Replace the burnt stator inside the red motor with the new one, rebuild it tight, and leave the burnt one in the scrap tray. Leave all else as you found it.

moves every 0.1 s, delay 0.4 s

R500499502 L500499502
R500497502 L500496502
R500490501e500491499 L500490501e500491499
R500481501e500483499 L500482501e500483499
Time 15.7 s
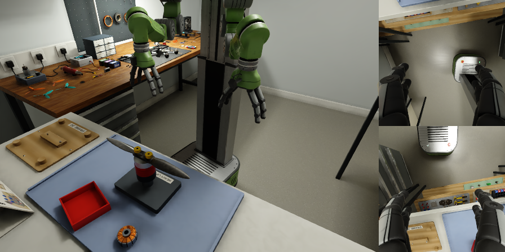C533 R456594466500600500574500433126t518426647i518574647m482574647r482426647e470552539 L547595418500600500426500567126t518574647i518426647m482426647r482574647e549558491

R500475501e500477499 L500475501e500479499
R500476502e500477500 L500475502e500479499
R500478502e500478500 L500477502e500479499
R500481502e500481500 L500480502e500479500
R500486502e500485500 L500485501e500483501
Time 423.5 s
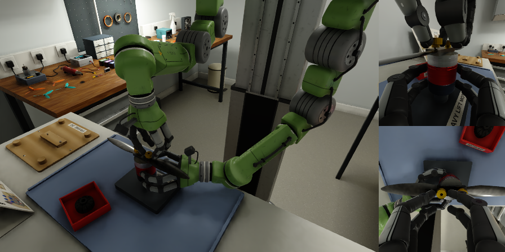C533 R478596366504600507413500550022t518481646i518519647m482519647r482481646e506545432 L473615365400500504504500600049t518532646i518467646m482466646r482533646e595580398

R501500500500503500500t500503498i500493497m500495498r500504498
R502500501500505500500t500509496i500484493m500488495r500512495
R502499500500509500500t500514493i500476488m500481490r500519490
R503499499500521500500t500515494i500476489r500517492
R504499497500534501500t500516493i500476489m500487493
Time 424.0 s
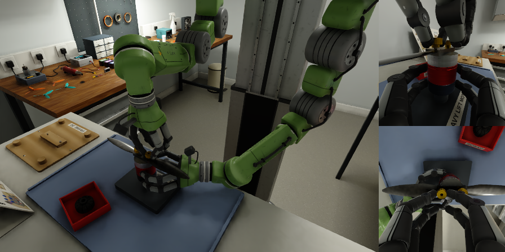C533 R478596366505600507415500553016t518484647i518517648m482513647r482486647e506545432 L473615365400500504504500600049t518532646i518467646m482466646r482533646e595580398

R505499495499545501500m500487494r500513494
R505499494499553500500
R503499493500557500500
R501499492500558500500
R499499493500557500500
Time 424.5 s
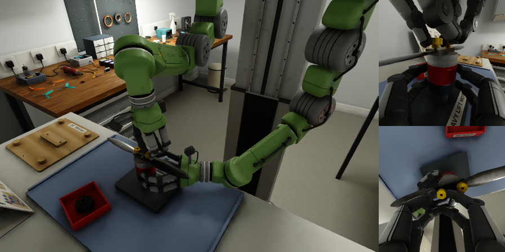C533 R479596365506600505442500582013t518485646i518514646m482505643r482494643e506547432 L473615365400500504504500600049t518532646i518467646m482466646r482533646e595580398

R498499493500557500500
R496499494500558500500
R495499495500558500500e499508498
R494499497500557500500
R494499498500557500500
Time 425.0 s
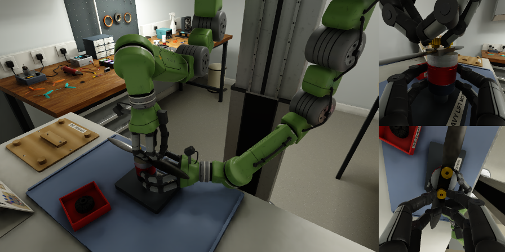C533 R480596361507600497542500591013t518485646i518515646m482505643r482494643e505555431 L473615365400500504504500600049t518532646i518467646m482466646r482533646e595580398

R493499500500558500500
R493499502500558500500e499504497
R493499503501557500500e500500498
R494499505501557500500e500498499
R496499506500554501500e501497499
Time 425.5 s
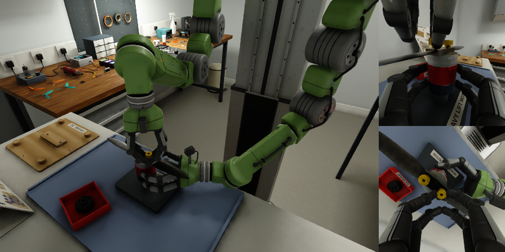C533 R477596358502600492598500517013t518485646i518515646m482505643r482494643e505561429 L473615365400500504504500600049t518532646i518467646m482466646r482533646e595580398

R497499506500548501500e501496500
R499499504500529500500e500497499
R500499502500510500500e500498499
R501499501500502500500 Le501503501
hold
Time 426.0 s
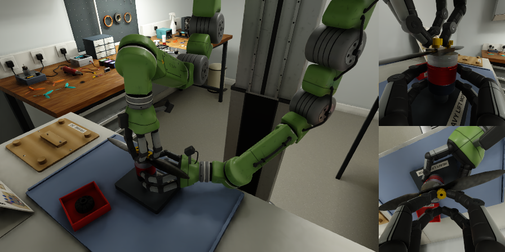C533 R473596360494600495564500423013t518485646i518515646m482505643r482494643e505562429 L473615365400500504504500600049t518532646i518467646m482466646r482533646e595579398

hold
R501498500500498500500t500512495i500482492m500490495r500510495
R501497500500496500500t500504499i500494498m500497499r500503499
R502497499500487500500t500499500i500501500m500501500r500499500
R503498498500476500500t500499500i500501500m500501500r500499500
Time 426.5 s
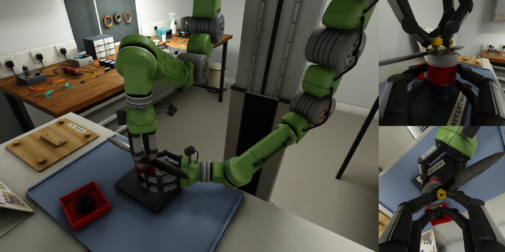C533 R472596361493600497541500409013t518485646i518515646m482505643r482494643e505562429 L473615365400500504504500600049t518532646i518467646m482466646r482533646e595580398

R504498497500462500500t500499500i500501500m500502500r500498500
R506499496500450500500t500498500i500502500m500502500r500498500
R507500497500445500500m500502500r500498500
R508500498500444500500t500498499
R509499500500445500500t500500499m500507501r500494501e501488503 Le500500501
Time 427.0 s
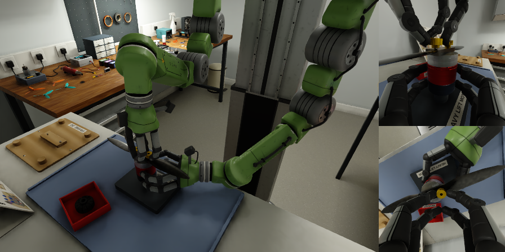C533 R473596360494600495564500423018t518483647i518517647m482507644r482492643e505561429 L473615365400500504504500600049t518532646i518467646m482466646r482533646e595579398

R509499501500445500500i500501500m500508502r500493502
R508499503500444500500t500500501m500508503r500493503
R507499504500444500500t500500501m500505502r500495502
R507499506500444499500m500503501r500497501
R506500507500445499500
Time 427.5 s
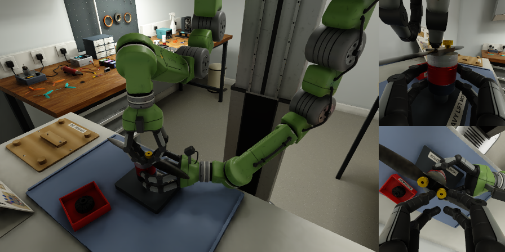C533 R477596358501600493599500514021t518481646i518518647m482512644r482488644e505557430 L473615365400500504504500600049t518532646i518467646m482466646r482533646e595580398

R504500507499445500500
R503499508499444500500
R501499509500444500500
R500499509500444500500e500491500
R498499508500444500500e500497499
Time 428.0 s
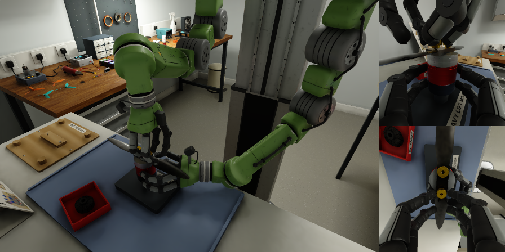C533 R480596361508600497538500592022t518481647i518519647m482518646r482482646e505550432 L473615365400500504504500600049t518532646i518467646m482466646r482533646e595580398

R497500507500446500500e500500499
R497501505500456500500e500500499
R498501503500468500500e500500500
R499500502500483500500
hold
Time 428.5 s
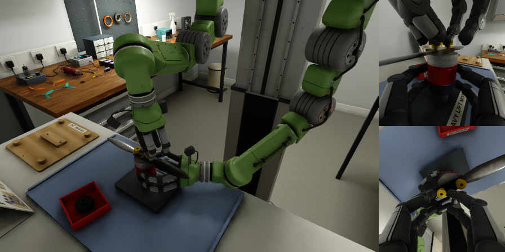C533 R479596365507600505440500580022t518481647i518519647m482518646r482482646e506545432 L473615365400500504504500600049t518532646i518467646m482466646r482533646e595579398

R501499501500499501500
hold
Rt500503500i500496500m500498501r500502501 Lt500466486i499547478m499547478
R501500501500502500500t500506500i500494500m500496501r500504501
Rm500495500r500505500
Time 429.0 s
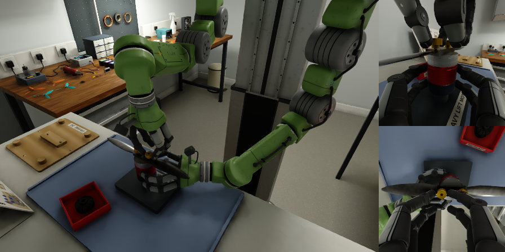C533 R478596366504600507414500550022t518481647i518519647m482518646r482482646e506545432 L473615365400500504504500600049t518532646i518467646m482466646r482533646e595579398

R501500500500503500500t500502499i500498499m500498499r500502499
R501500500500503500500t500507497i500489496m500491496r500509496
R502500501500505500500t500513494i500481491m500483492r500516492
R502499500499509500500t500516492i500476488m500480490r500520490
R503499499499521500500t500516493i500477489m500486493r500514493
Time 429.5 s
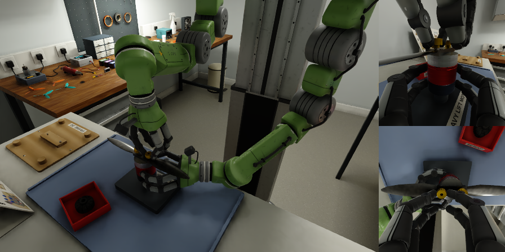C533 R478596366504600507414500552016t518484647i518516648m482515647r482485647e506545432 L473615365400500504504500600049t518532646i518467646m482466646r482533646e595579398

R504499497500534500500t500516493i500476489m500487494r500513494
R504499495500545500500
R504499494500553500500
R503499493500557500500
R501499493500558500500
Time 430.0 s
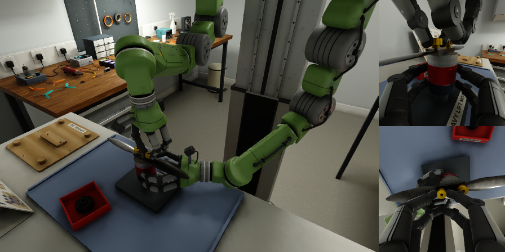C533 R479596366506600505430500571013t518485646i518515646m482505642r482494642e506547432 L473615365400500504504500600049t518532646i518467646m482466646r482533646e595579398

R499499493500557500500
R498499493500557500500
R496499494500557500500
R495499495500558500500e499508498
R494499497500558501500
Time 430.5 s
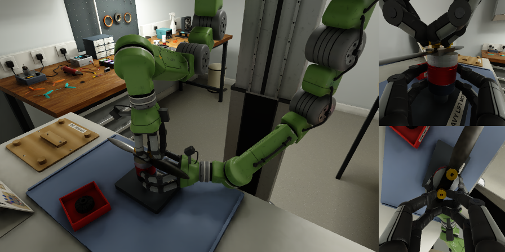C533 R480596362508600498522500598013t518485646i518515646m482505643r482494643e505554431 L473615365400500504504500600049t518532646i518467646m482466646r482533646e595579398

R494498498500558501500
R493499500500557500500
R493499502500557500500e499505497
R494499503500557500500e500501498
R494498505500557500500e500499498
